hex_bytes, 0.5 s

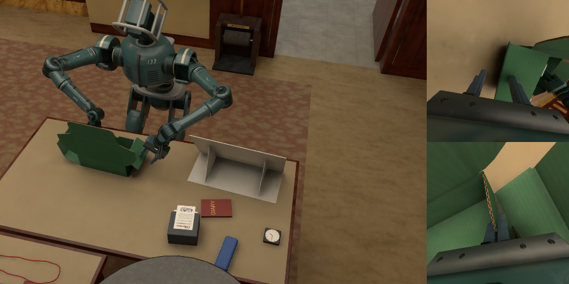R -564 1444 1308, -24 90 -37, -86 -2 51, 2. L -274 1388 1239, -53 84 4, -82 -53 23, 50. Base. Camera 1470, 2 72 70, 100 -2 0

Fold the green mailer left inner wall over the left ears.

800800800800800800FF28027EF8098008008008B1800800800
